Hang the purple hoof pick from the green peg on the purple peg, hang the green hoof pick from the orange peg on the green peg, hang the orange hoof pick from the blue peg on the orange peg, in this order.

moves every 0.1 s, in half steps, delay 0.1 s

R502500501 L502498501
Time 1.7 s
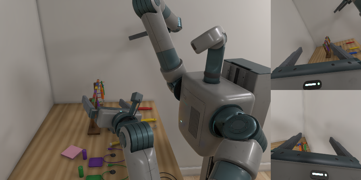C523 R499551579413532537540502592128e513501489 L471582416457507590587529540128e525644311

B498504502
B493513508
B487525515
R510492491 B480537523
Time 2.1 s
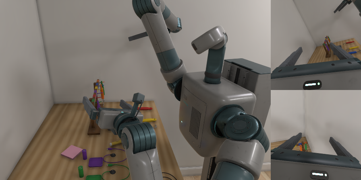C523 R498552577412533536538502592128e514501487 L473582413455508589587528541128e528644309

B474547529
B470554533
B469557534
B469557535
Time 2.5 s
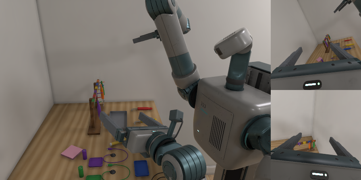C523 R505551551410532528530502595128e526501466 L493582386448507585583529548128e553644290

B471553533
B475546529
B480537523
B486526516
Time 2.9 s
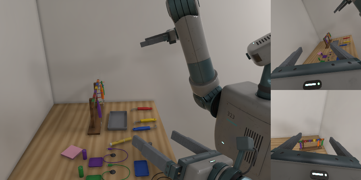C523 R512550525407532521522501598128e540501442 L515581360441507580578529555128e584644269

B493513508
hold
hold
hold
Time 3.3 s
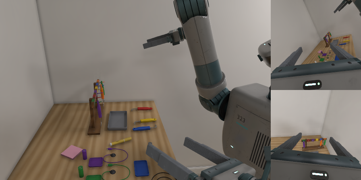C523 R514551520407532518520502598128e546502435 L520582355439507579577529557128e594644263

hold
hold
hold
hold
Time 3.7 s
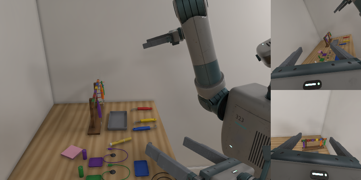C523 R514551520407532518520502598128e546501435 L520582355439507579577529557128e594644263

hold
R494514500499498498494
R484532494500496494482
R466562489499494488500
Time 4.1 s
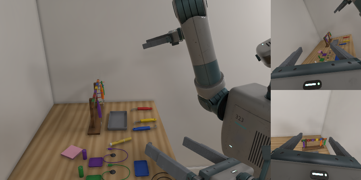C523 R513552520407533518519502598110e546501435 L520582355439507579577529557128e594644263

R450586483500492484486
R438604480499492480500
R436612478500490477487
R435614476500490477500e416556496
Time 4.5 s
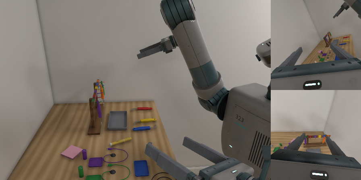C523 R504566517410541514515500599084e536506436 L520582355439507579577529557128e594644263

R437614476499488475486e417560494
R437614476497490476500e419566491
R435614476497490476486e416576488
R435616476498490478500e419582483
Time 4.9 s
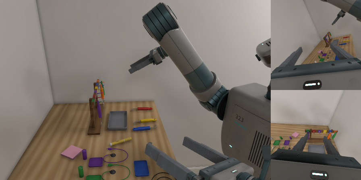C523 R493586512416554508509499600056e522516436 L520582355439507579577529557128e594644263

R435614476500488477491e424586480
R437614476500488477500e429588476
R437612476500488477500e434590472
R437614476498490478500e440592471
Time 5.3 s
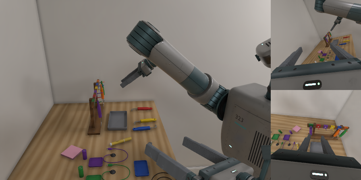C523 R481606508424565502502499600046e509529433 L520582355439507579577529557128e594644263

R437612476498490478500e446592471
R440608477499490480500e453588472
R445600480500490479500e462582473
R456580483500492484500
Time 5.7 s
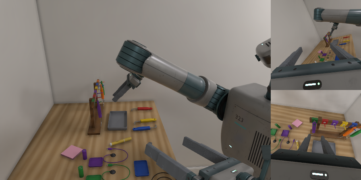C523 R470625504433574497496500600046e499544429 L520582355439507579577529557128e594644263

R468556488
R483530492500498494500
hold
hold
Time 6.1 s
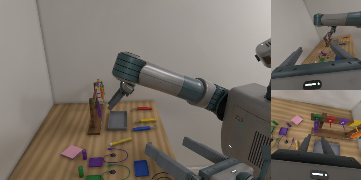C523 R465635502439579495493500600046e495554427 L520582355439507579577529557128e594644263

hold
hold
hold
R502496501
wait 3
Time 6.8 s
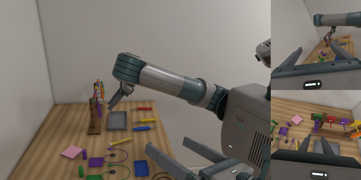C523 R465635502439579496493500600046e495554426 L520582355439507579577529557128e594644263

R493504498
R480510495
R462520492
R445524490
R437524490e494528485
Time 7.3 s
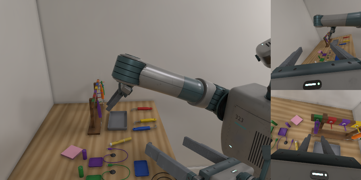C523 R462636501439579496493500600046e495556425 L520582355439507579577529557128e594644263

R436518493
R447512496
R460508499
R477504498
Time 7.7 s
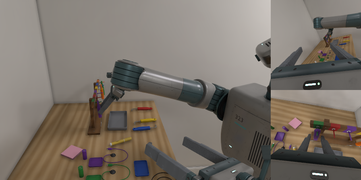C523 R451640500439579495493500600046e494560423 L520582355439507579577529557128e594644263

hold
hold
R502498501501500502466
hold
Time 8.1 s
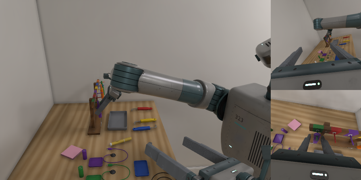C523 R448641500439579496493500600046e493561423 L520582355439507579577529557128e594644263

hold
hold
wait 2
R509496502
R519492501
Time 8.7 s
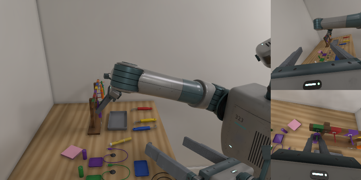C523 R448641500439579496493500600024e493561423 L520582355439507579577529557128e594644263

R536490503
R549488505
R560486515e501482518
R562486529e497478534
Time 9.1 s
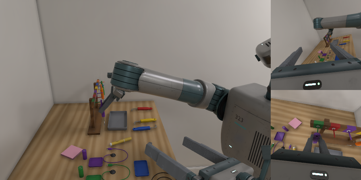C523 R453640500438579496493500600024e494560423 L520582355439507579577529557128e594644263

R548488555e488484563
R527494582e480492586
R508498606
R496498615
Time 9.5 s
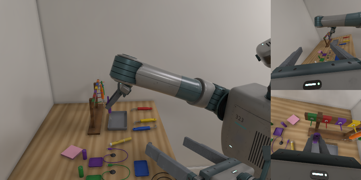C523 R461638508438579496493500600024e492557432 L520582355439507579577529557128e594644263

R489500609
R480500595
R474502563
R470502535
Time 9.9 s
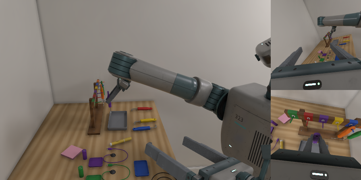C523 R458638528439579495492500600024e489558450 L520582355439507579577529557128e594644263

R478500512
hold
hold
hold
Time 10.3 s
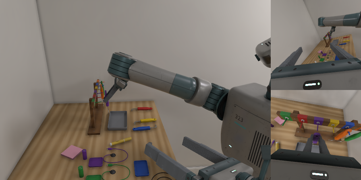C523 R455639531439579496493500600024e488560454 L520582355439507579577529557128e594644263

R502498499
hold
hold
R501498498
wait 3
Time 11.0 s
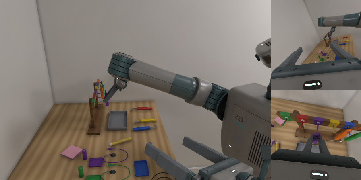C523 R455639530439579496493500600024e488560453 L520582355439507579577529557128e594644263

R494496500
R485498500
R477500498
R472502497e499506496
R470502496e499506496
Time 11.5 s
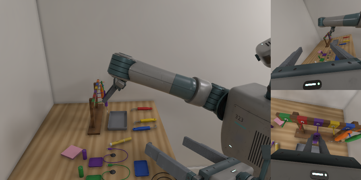C523 R453639530439579496493500600024e488561453 L520582355439507579577529557128e594644263

R468502498e498506494
R472502497
R481504499
R491502498
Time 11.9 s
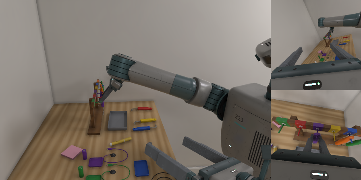C523 R447640530439579495493500600024e487562452 L520582355439507579577529557128e594644263

hold
hold
hold
R502496499
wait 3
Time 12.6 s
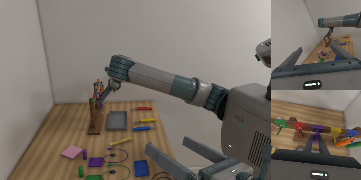C523 R445641530439579496493500600024e487562452 L520582355439507579577529557128e594644263

R502496501500500500522
hold
hold
R504496499
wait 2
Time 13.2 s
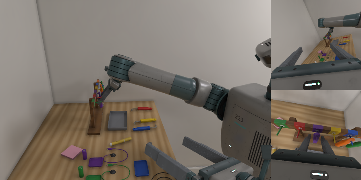C523 R446640530439579496493500600046e487562452 L520582355439507579577529557128e594644263

R510496499
R525492501
R549486505
R574478511
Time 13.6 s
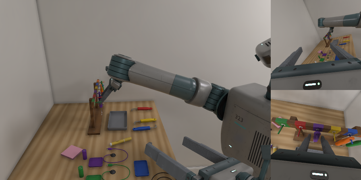C523 R448640530439579496493500600046e487562452 L520582355439507579577529557128e594644263

R575478531
R559482563499500502500
R530490595e505498600
R510496618499500504500e507504616
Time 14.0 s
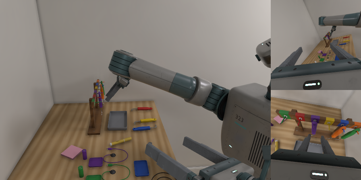C523 R459637536438578496493500600046e488559458 L520582355439507579577529557128e594644263

R495498626499500504500
R491498627
R488498624500500506500
R489498619
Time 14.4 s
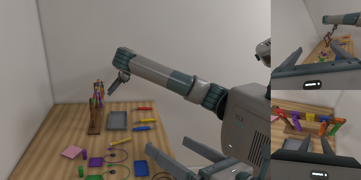C523 R458637557437577494492501600046e490560478 L520582355439507579577529557128e594644263

R491496602
R495496578501502504500
R497496549
R498496523
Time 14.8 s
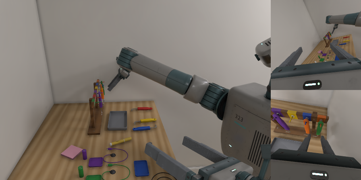C523 R456637573435576494492501600046e494564495 L520582355439507579577529557128e594644263

hold
R500496500502500501500
hold
hold
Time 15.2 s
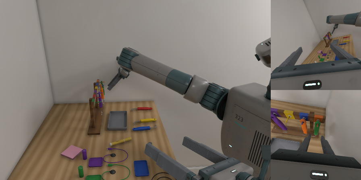C523 R456637576435575495493501600046e495565498 L520582355439507579577529557128e594644263

R493500498
R482502497
R467506494
R455508494
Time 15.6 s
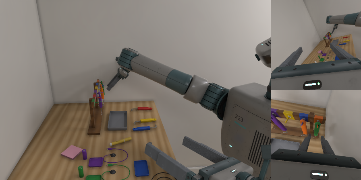C523 R455637576434575495493500600046e495565497 L520582355439507579577529557128e594644263

R448510493
R448512493
R459508495
R470506496
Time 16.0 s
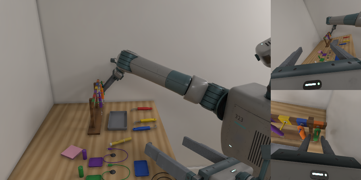C523 R445640575435576495492500600046e493567496 L520582355439507579577529557128e594644263

hold
hold
hold
R502496499500500500466
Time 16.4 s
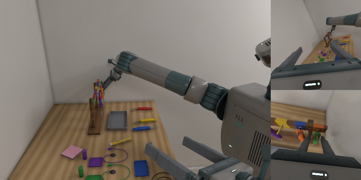C523 R442641574435575495492500600046e493569496 L520582355439507579577529557128e594644263

hold
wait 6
R504498499
hold
hold
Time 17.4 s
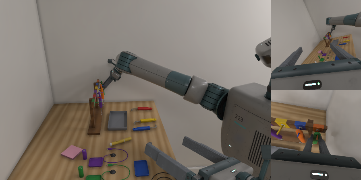C523 R442641574435576495492500600024e493569496 L520582355439507579577529557128e594644263

R512494499
R521492500
R538488502
R550486501
R565484488
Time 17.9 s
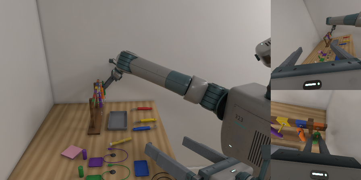C523 R445640575435576495493500600024e493568496 L520582355439507579577529557128e594644263

R571486470
R558488432
R538492398
R520494370
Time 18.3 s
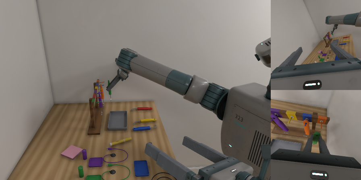C523 R455638571434575496493500600024e493564493 L520582355439507579577529557128e594644263

R515496359
R514498355e486476373
R515498357e494476373
R513498358e500478371
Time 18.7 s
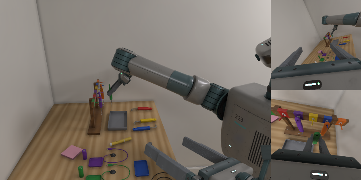C523 R458638548434575496493499600024e489560473 L519582355439507579577529557128e594644263

R513498358e505482368
R512498356
R513498358
R508498363
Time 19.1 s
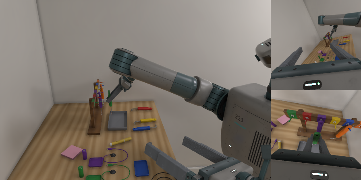C523 R460638525434575496493499600024e490556451 L520582355439507579577529557128e594644263

R503500375e528498374
R487502406e523502404
R476506442e516506438
R477504475
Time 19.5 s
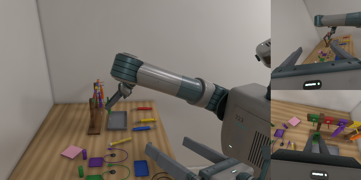C523 R460638503434575496493500600024e494555429 L520582355439507579577529557128e594644263

hold
hold
hold
hold
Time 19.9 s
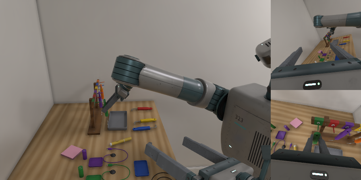C523 R457639500435576495492500600024e495556426 L520582355439507579577529557128e594644263

R494498500
R484500500
R475502499
R471504500
R468504498501500502500
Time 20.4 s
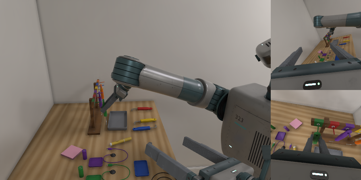C523 R455639500435576495492500600024e494557425 L520582355439507579577529557128e594644263

R468504498
R475504499
R481502499
R489502499
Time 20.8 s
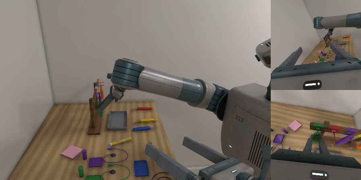C523 R449640500434575495492500600024e494559424 L520582355439507579577529557128e594644263

hold
hold
R502498501
hold
hold
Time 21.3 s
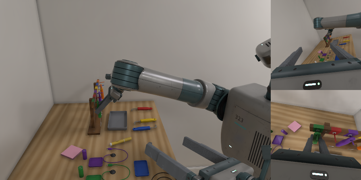C523 R447641499434575495492500600024e494560424 L520582355439507579577529557128e594644263

hold
hold
R502498501
hold
R501498502
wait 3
R502498501500500500522
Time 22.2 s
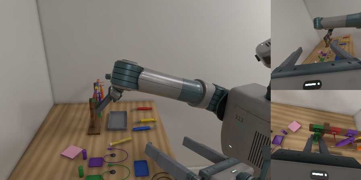C523 R447641500434575495492500600024e493560424 L520582355439507579577529557128e594644263

hold
hold
hold
R504498501
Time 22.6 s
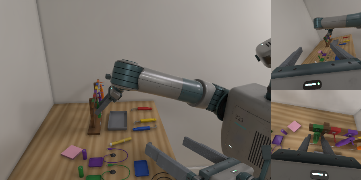C523 R447641500434575495492500600046e493560424 L520582355439507579577529557128e594644263

R519494501e502490501
R538490504
R565482509
R583478523
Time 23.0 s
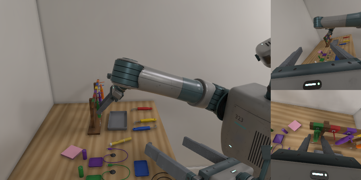C523 R451640500434575495492500600046e494558425 L520582355439507579577529557128e594644263

R569480556e492478562
R543486590e483484598
R514494619e477496620
R499498631499500498500e479504626
